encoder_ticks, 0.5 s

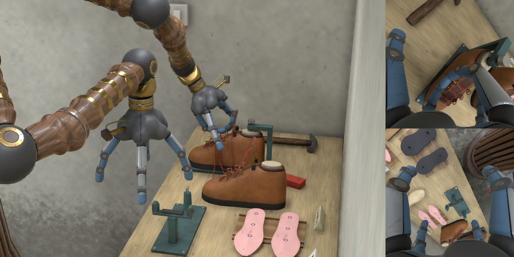R joints 73 61 -103 134 60 -101 -29, 467 -260 1074, 0 0 -100, 0 100 0, 195, tips 0 -110 179, 109 0 179, 0 109 179, -109 0 179. L joints -28 80 129 99 -31 -60 63, 725 353 922, 53 -8 -84, 81 -22 54, 0, tips 0 7 163, 130 0 170, 0 -9 164, -130 0 169. Torso joints 546. Base. Camera 550 -1652 1790, 3 92 -39, 100 -3 -1
2877,2745,878,3568,2735,900,1720,195,0,-110,179,109,0,179,0,109,179,-109,0,179,1729,2954,3521,3169,1691,1364,2766,0,0,7,163,130,0,170,0,-9,164,-130,0,169,546,0,0,2048

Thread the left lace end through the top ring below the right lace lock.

2877,2745,878,3568,2735,900,1719,195,0,-110,179,109,0,179,0,109,179,-109,0,179,1716,2980,3464,3192,1553,1385,2797,0,0,-9,149,119,0,176,0,16,141,-117,0,176,546,0,0,2048
